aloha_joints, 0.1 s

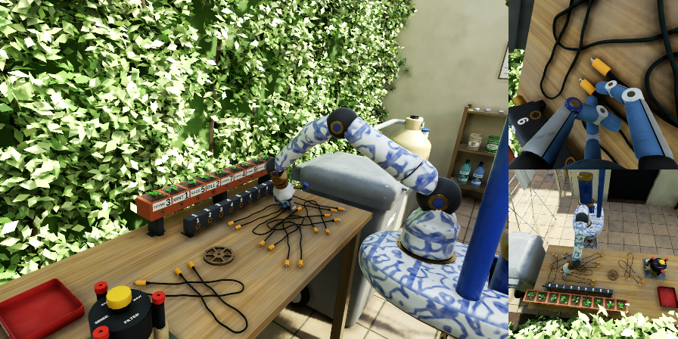R joints -9 54 -11 83 -33 49 -66, 603 -127 17, 1 -55 -83, -2 83 -55, 22, tips 0 29 102, 13 6 146, -13 6 146. Torso joints 485. Base. Camera -15 976 602, 56 -76 -32, -79 -61 4
[-0.150, 0.945, -0.200, 1.449, -0.575, 0.853, -1.158, 0.16, 0.000, 0.029, 0.102, 0.013, 0.006, 0.146, -0.013, 0.006, 0.146, 0.485, 0.000, 0.000, 0.000]

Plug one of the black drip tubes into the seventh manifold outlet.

[-0.149, 0.948, -0.201, 1.450, -0.577, 0.850, -1.157, 0.18, 0.000, 0.029, 0.102, 0.013, 0.011, 0.147, -0.014, 0.011, 0.147, 0.485, 0.000, 0.000, 0.000]
